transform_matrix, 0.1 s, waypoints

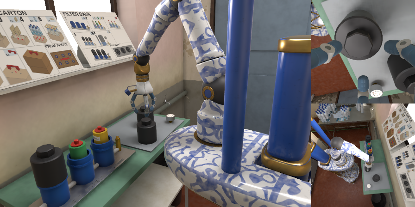R 449 -36 157, 1 0 -100, 82 -57 1, 66, tips 0 -41 146, 35 20 146, -35 20 146. Base. Camera -276 679 541, 64 -70 -32, -75 -66 -5
matrix: 0.571 0.821 0.009 0.449 0.821 -0.571 -0.003 -0.036 0.003 0.009 -1.000 0.157; gripper: 0.066; thumb: 0.000 -0.041 0.146; index: 0.035 0.020 0.146; middle: -0.035 0.020 0.146
base: 0.000 0.000 0.000

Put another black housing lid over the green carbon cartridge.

matrix: 0.556 0.831 0.009 0.449 0.831 -0.556 -0.003 -0.036 0.002 0.009 -1.000 0.155; index: 0.036 0.020 0.146
